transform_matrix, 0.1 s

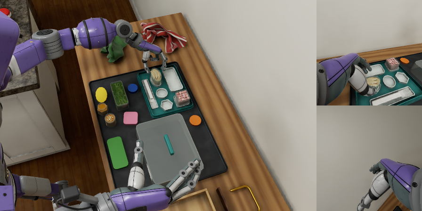R 461 -208 1378, 64 75 -13, 76 -64 7, 96, tips 15 -12 123, 21 106 124, 4 106 125, -13 107 122. L 629 336 944, 1 -52 -85, -100 -2 0, 49, tips 15 -15 124, 24 -79 125, 6 -79 126, -10 -40 66. Base. Camera 361 -394 1897, 20 49 -85, 95 -32 4
right matrix: 0.032 0.764 0.645 0.461 0.148 -0.642 0.753 -0.208 0.988 0.072 -0.133 1.378; gripper: 0.096; thumb: 0.015 -0.012 0.123; index: 0.021 0.106 0.124; middle: 0.004 0.106 0.125; ring: -0.013 0.107 0.122
left matrix: 0.016 -1.000 0.007 0.629 -0.852 -0.017 -0.524 0.336 0.524 0.002 -0.852 0.944; gripper: 0.049; thumb: 0.015 -0.015 0.124; index: 0.024 -0.079 0.125; middle: 0.006 -0.079 0.126; ring: -0.010 -0.040 0.066
base: 0.000 0.000 0.000

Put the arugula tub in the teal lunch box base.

right matrix: 0.032 0.763 0.645 0.461 0.148 -0.642 0.752 -0.208 0.988 0.072 -0.133 1.377
left matrix: 0.015 -1.000 0.001 0.610 -0.899 -0.013 -0.439 0.331 0.439 0.006 -0.899 0.974; gripper: 0.061; thumb: 0.015 -0.008 0.124; index: 0.024 -0.085 0.125; middle: 0.006 -0.085 0.125; ring: -0.010 -0.040 0.065
